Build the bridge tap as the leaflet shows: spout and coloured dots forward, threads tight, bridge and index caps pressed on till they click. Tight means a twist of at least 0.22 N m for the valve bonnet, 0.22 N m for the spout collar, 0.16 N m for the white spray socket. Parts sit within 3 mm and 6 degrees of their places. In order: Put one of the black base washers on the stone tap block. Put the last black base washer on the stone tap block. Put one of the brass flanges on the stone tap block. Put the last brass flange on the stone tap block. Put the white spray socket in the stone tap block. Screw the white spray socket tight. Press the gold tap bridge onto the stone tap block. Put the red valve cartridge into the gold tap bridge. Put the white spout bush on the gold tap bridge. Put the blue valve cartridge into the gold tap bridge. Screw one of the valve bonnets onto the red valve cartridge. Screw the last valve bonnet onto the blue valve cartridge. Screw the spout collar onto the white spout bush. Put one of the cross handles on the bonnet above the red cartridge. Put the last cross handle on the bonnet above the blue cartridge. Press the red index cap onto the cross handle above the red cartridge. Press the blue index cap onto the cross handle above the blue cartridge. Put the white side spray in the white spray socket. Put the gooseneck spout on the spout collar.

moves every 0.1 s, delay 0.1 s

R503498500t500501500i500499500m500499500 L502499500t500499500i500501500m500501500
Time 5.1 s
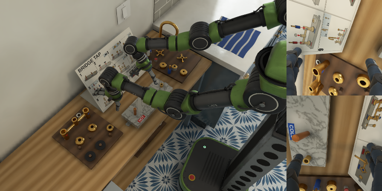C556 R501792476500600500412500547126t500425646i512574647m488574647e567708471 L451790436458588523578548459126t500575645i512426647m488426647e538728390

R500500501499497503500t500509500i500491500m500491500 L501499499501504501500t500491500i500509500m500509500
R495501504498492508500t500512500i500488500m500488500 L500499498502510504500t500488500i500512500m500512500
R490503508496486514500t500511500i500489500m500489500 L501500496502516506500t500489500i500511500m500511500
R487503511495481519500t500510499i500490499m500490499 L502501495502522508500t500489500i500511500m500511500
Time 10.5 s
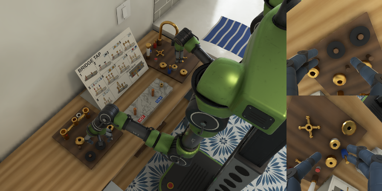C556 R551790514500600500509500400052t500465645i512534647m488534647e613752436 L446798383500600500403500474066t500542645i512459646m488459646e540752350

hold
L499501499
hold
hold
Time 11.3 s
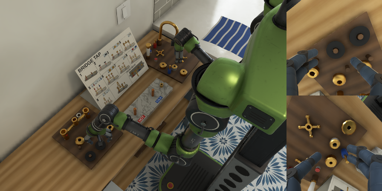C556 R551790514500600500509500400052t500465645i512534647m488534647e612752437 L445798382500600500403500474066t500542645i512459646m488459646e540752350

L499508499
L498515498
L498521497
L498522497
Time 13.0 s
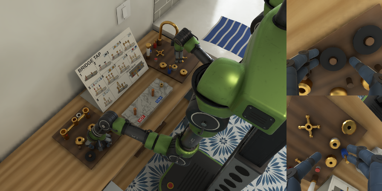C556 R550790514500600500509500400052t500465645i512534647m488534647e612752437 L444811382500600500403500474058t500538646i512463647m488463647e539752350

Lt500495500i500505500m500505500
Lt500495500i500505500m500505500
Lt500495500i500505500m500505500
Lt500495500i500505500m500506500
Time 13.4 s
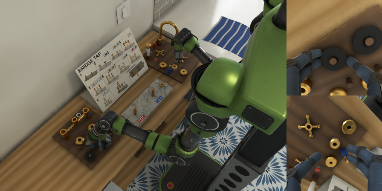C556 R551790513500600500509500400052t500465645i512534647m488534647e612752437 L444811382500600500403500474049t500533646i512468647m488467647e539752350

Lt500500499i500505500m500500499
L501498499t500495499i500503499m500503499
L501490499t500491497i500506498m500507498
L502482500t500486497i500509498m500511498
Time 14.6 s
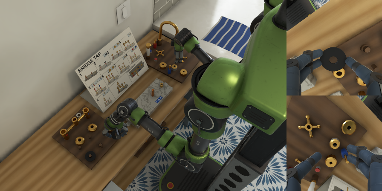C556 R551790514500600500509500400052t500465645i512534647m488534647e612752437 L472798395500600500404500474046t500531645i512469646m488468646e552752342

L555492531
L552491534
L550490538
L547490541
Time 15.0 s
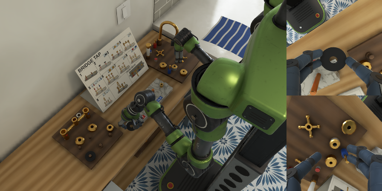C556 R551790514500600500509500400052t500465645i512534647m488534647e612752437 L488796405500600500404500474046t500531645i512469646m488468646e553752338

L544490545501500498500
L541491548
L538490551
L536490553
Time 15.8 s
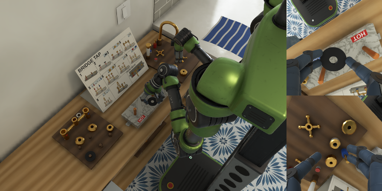C556 R551790514500600500509500400052t500465645i512534647m488534647e612752437 L514790439501600500404501474046t500531645i512469646m488468646e546751360

L512495518
hold
L502499501
hold
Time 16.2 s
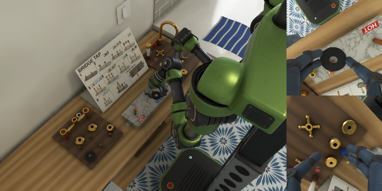C556 R551790514500600500509500400052t500465645i512534647m488534647e612752437 L517788444501600500404501474046t500531645i512469646m488468646e545750364

hold
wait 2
L499500498
hold
hold
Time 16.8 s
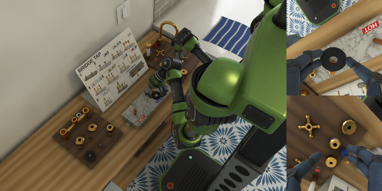C556 R551790514500600500509500400052t500465645i512534647m488534647e612752437 L517789444501600500404501474046t500531645i512469646m488468646e545750364

hold
hold
L498501510
L495502520499501499500
L493503531
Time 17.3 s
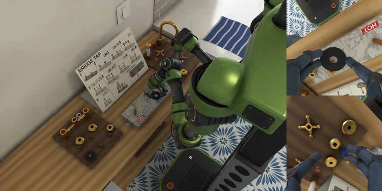C556 R551790514500600500509500400052t500465645i512534647m488534647e612752437 L516789445501600500404501474046t500531645i512469646m488468646e545750367

L492504534
L493506528499500500500
L495508518
L498508508
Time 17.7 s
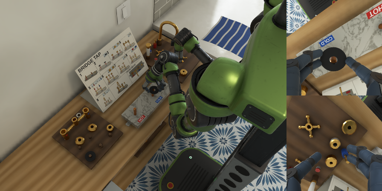C556 R551790514500600500509500400052t500465645i512534647m488534647e612752437 L513791457502600498403502475046t500531645i512469646m488468646e543747378

L500507502
L500508499
L500509499
hold
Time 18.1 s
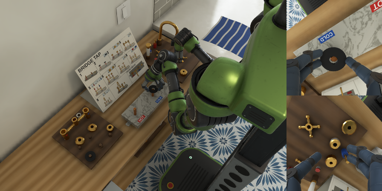C556 R551790514500600500509500400052t500465645i512534647m488534647e612752436 L513794458502600498403502475046t500531645i512469646m488468646e543746378

hold
hold
hold
hold
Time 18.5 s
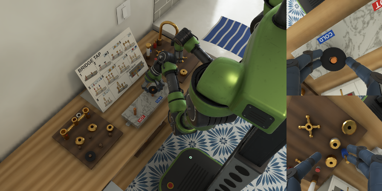C556 R551790514500600500509500400052t500465645i512534647m488534647e612752437 L513795458502600498403502474046t500531645i512469646m488468646e543746378

hold
L500509498
L500518498
L500526498
L501527498500499500500
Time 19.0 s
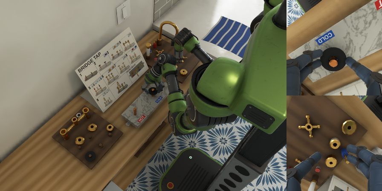C556 R551790514500600500509500400052t500465645i512534647m488534647e612752437 L513800458502600498403502474046t500531645i512469646m488468646e543746378

L501523498
L501517498
L500510498
hold
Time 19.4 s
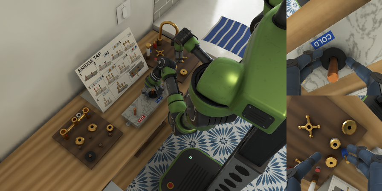C556 R551790514500600500509500400052t500465645i512534647m488534647e612752437 L513807458502600498404502474046t500531645i512469646m488468646e543746378

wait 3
L500501498t500492499i500507499m500508499
L500500498t500497500i500503500m500503500
L500499498t500501500i500499500m500499500
L500497498t500502500i500498500m500498500
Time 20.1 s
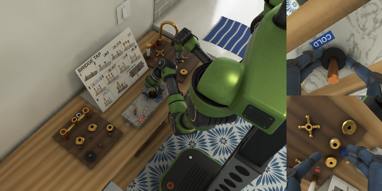C556 R551790514500600500509500400052t500465645i512534647m488534647e612752437 L513807458502600498404501474047t500532645i512468647m488467647e543746378

L501487498t500503500i500497500m500497500
L501474498t500504500i500496500m500496500
L500458498t500509500i500492500m500492500
L498450495m500494500
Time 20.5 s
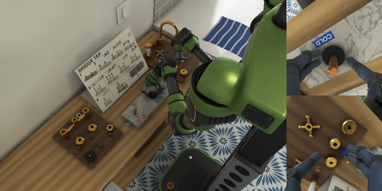C556 R551790514500600500509500400052t500465645i512534647m488534647e612752437 L513800457502600498404502474057t500537645i512463647m488462647e543747377

L491454482
L483466466
L476484451
L472497444
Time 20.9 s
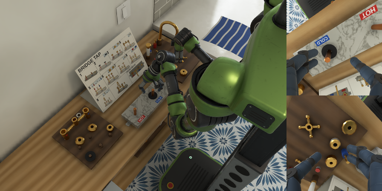C556 R551790514500600500509500400052t500465645i512534647m488534647e612752437 L507787446502600499404502474066t500542645i512459647m488459647e543749371

L471504441
L471506442500500501500
L470507442
L469508443
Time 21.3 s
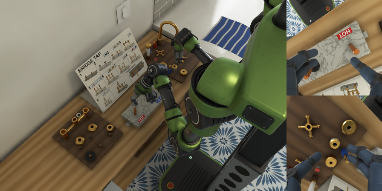C556 R551790514500600500509500400052t500465645i512534647m488534647e612752437 L498789428502600499404502474066t500542645i512459647m488459647e544752355

L467508444500500501500
L465507446
L462507448
L460507450500500501500
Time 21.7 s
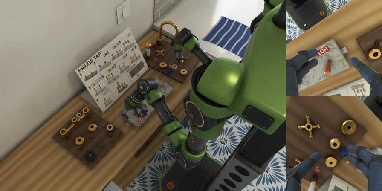C556 R551790514500600500509500400052t500465645i512534647m488534647e612752437 L485791409502600499404502474066t500542645i512459647m488459647e549752344

L458507452
L456508454
L453507456
L451507458
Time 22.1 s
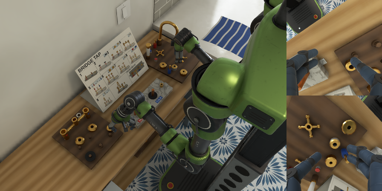C556 R551790514500600500509500400052t500465645i512534647m488534647e612752437 L468795391502600500404502474066t500542645i512459647m488459647e551752343

L449507460500500502500
L448507462
L448507462
L448506463500500501500
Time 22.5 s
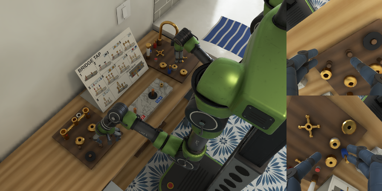C556 R550790514500600500509500400052t500465645i512534647m488534647e612752437 L449797378501600500404501474066t500542645i512459647m488459647e545752347

L448507463
L452508466
L465514475500500501500
L480518485
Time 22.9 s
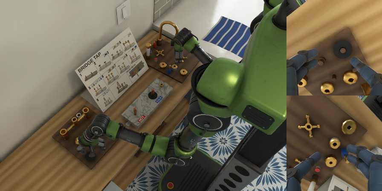C556 R550790514500600500509500400052t500465645i512534647m488534647e612752437 L435800368501600500404501474066t500542645i512459647m488459647e534751349

L493515494
L499508498
L501502500
hold
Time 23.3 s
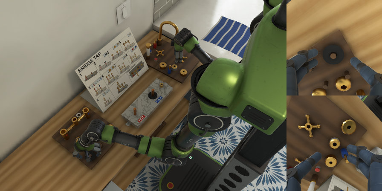C556 R551790513500600500509500400052t500465645i512534647m488534647e612752436 L433804366500600500404500474066t500542645i512459647m488459647e533751349

hold
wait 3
L502499500
hold
hold
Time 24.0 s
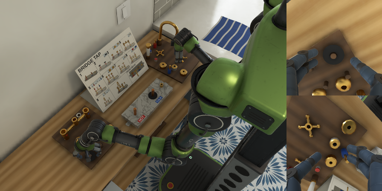C556 R550790513500600500509500400052t500465645i512534647m488534647e612752437 L433804366500600500404500474066t500542645i512459647m488459647e533751349

L501499500
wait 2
L500502501
L499506501
L499511501
L500514500
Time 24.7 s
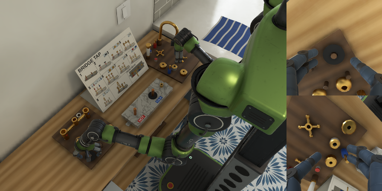C556 R550790513500600500509500400052t500465645i512534647m488534647e612752437 L432806367500600500404500474066t500542645i512459647m488459647e533751350

L501514500
L501511500
L501507500
L501502499500500501500
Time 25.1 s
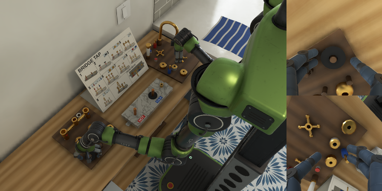C556 R550790513500600500509500400052t500465645i512534647m488534647e612752437 L432811367500600500404500474066t500542645i512459647m488459647e533751350

L501500499
hold
hold
Lt500495500i500505500m500505500
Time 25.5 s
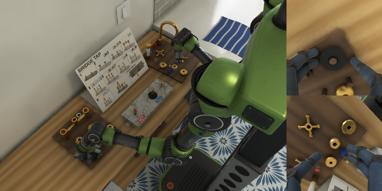C556 R550790513500600500509500400052t500465645i512534647m488534647e612752437 L432811367500600500404500474065t500542645i512459647m488459647e533751349

hold
Lt500495500i500505500m500505500
Lt500495500i500505500m500505500
Lt500495500i500505500m500505500
Lt500495500i500505500m500505500
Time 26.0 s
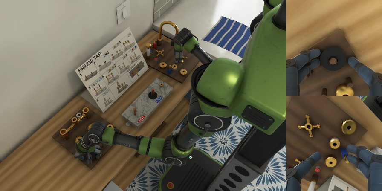C556 R550790513500600500509500400052t500465645i512534647m488534647e612752437 L432811367500600500404500474053t500535645i512465647m488465647e533751349

Lt500495500i500505500m500505500
Lt500499500i500505500m500501500
Li500501500
Lt500495499i500504499m500504499
Lt500490498i500507498m500508498
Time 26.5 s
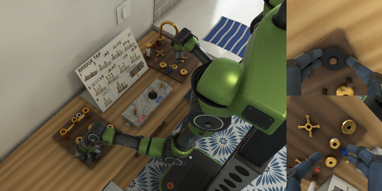C556 R550790513500600500509500400052t500465645i512534647m488534647e612752437 L432811367500600500404500474048t500533645i512469647m488467647e533751349

Lt500487497i500509498m500510498
L501495500i500509498
L501486500i500509498m500510498
L505478503
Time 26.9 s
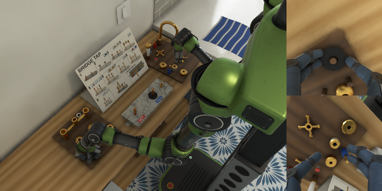C556 R550790513500600500509500400052t500465645i512534647m488534647e612752437 L432809367500600500404500474046t500532645i512469647m488468646e533751349

L513473509
L525475518
L537480527
L546485534
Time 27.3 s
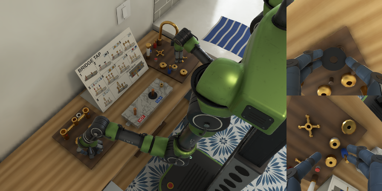C556 R550790513500600500509500400052t500465645i512534647m488534647e612752437 L441801374499600500403499474046t500532645i512469646m488468646e538752349

L549487537501500499500
L550487537
L549488537
L549488536
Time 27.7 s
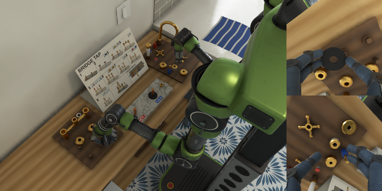C556 R551790514500600500509500400052t500465645i512534647m488534647e612752437 L456797385500600500404500474046t500532645i512469646m488468646e547752346

L549488536
L549488537
L550488537
L549488537
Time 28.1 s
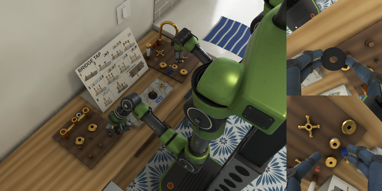C556 R551790514500600500509500400052t500465645i512534647m488534647e612752437 L476792400500600500404500474046t500532645i512469646m488468646e551752343

L548488536500500498500
L543490532
L535492526
L524494518
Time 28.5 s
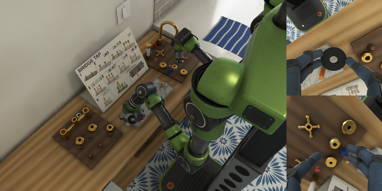C556 R551790514500600500509500400052t500465645i512534647m488534647e612752437 L490789411501600500404501474046t500532645i512469646m488468646e550752343

L513496509
hold
hold
hold
hold
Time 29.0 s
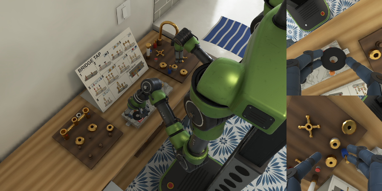C556 R551790514500600500509500400052t500465645i512534647m488534647e612752437 L492788412501600500404501474046t500532645i512469646m488468646e549752344

hold
L498501510
L495502520500501501500
L492504530
L491504534
